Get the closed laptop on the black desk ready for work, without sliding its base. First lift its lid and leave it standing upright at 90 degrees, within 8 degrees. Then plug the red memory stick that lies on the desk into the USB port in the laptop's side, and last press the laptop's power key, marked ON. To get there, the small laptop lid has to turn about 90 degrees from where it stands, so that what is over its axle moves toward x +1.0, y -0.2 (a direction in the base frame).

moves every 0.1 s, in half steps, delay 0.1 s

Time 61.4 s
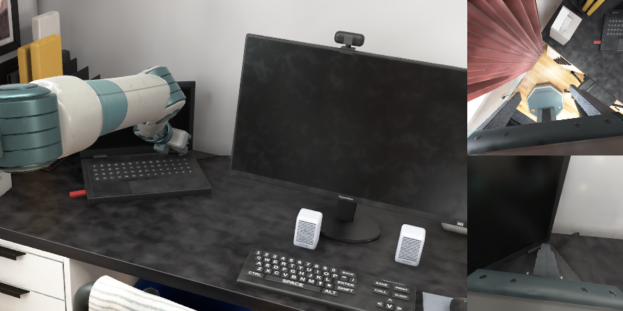C526 R480703669531562572592500460000e469615549 L346617533500600500590500544128e282535479

R499510496
hold
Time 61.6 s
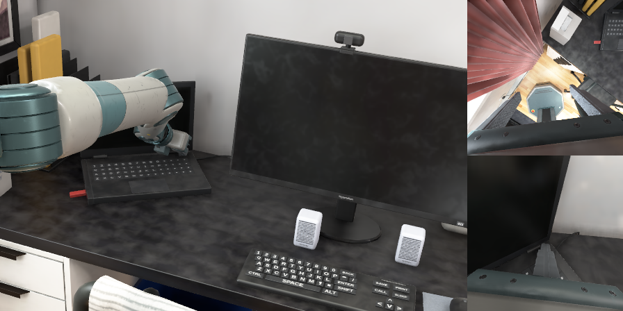C526 R480704670531562572592500460000e468616549 L346617533500600500590500544128e282535479

hold
hold
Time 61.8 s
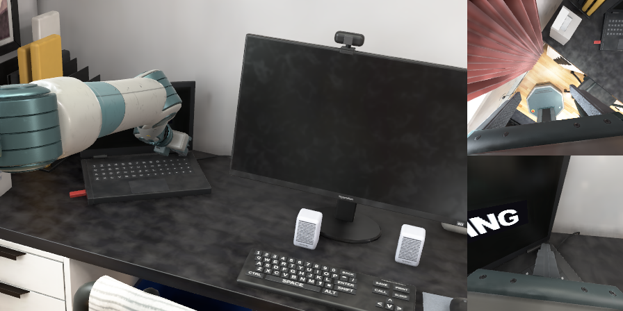C526 R480704670531561573592500461000e468616549 L346617533500600500590500544128e282535479

R499488486
R498470474
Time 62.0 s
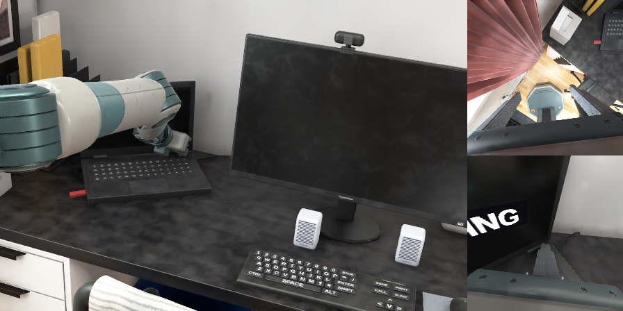C526 R480704670531561573592500461000e468616549 L346617533500600500590500544128e282535479

R497450450
R493432428500500500540
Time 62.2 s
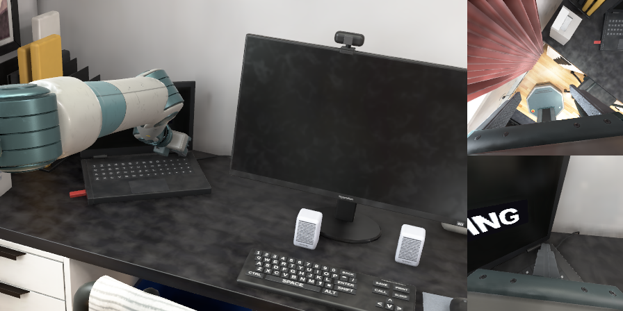C526 R480703668531561572592500460000e473612548 L346618533500600500590500544128e282535479

R492422403500500500540e606422461
R490416390500500500540e609428448
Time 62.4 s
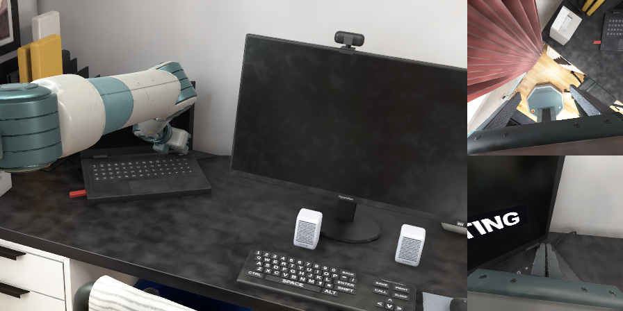C526 R480698662531561572592500460034e482605545 L346617533500600500590500544128e282535479

R492416389500500500540e599436446
R492420396500500500540
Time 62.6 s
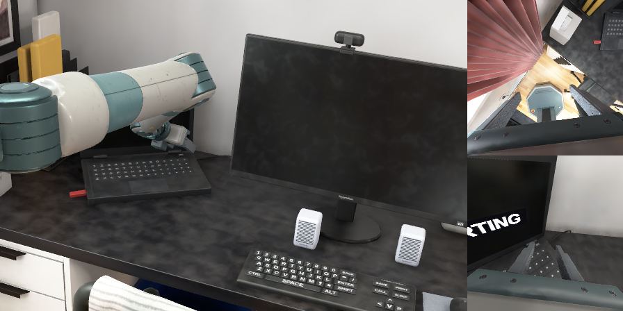C526 R479691653531561573592500460073e492599540 L346617533500600500590500544128e282535479

R495434416500500500540
R496450438498500501529
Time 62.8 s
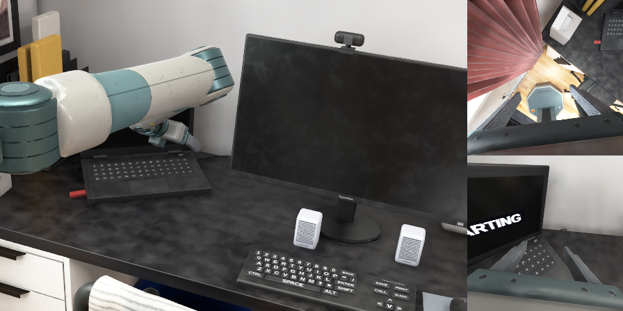C526 R478685645531561573592500460113e498596536 L346617533500600500590500544128e282535479

R497470462
hold
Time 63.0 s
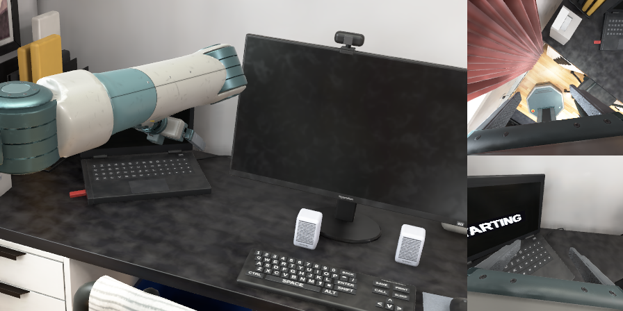C526 R478681641531561573592500461127e502594533 L346617533500600500590500544128e282535479

R498492491500500500500
hold
